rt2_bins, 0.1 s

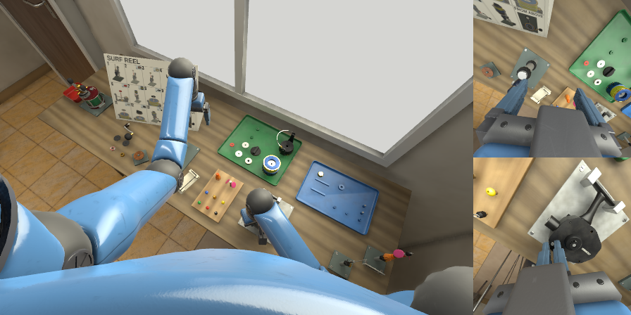R 299 -31 64, 0 0 -100, 43 -90 0, 10. L 615 235 218, 0 0 -100, 0 -100 0, 94. Base. Camera 94 9 896, 48 6 -87, 12 -99 0

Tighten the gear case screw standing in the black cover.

0 129 128 128 128 128 128 228 128 128 128 128 128 128 0 128 128 128
